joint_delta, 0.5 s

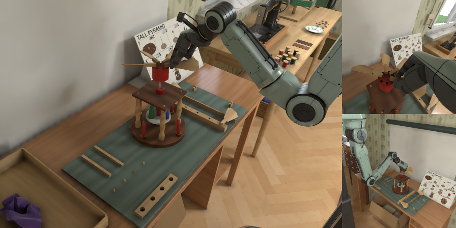R joints -8 4 120 -15 -88 62, 602 49 313, 27 34 -90, 65 -75 -9, 0, tips 21 42 148, 22 68 150, 8 54 76, -13 52 67. Torso joints 828. Base. Camera 30 777 821, 48 -62 -62, -75 -66 8

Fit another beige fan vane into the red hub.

R601524469698532248500t501509498i501492497m500500500r500500500 B500500500
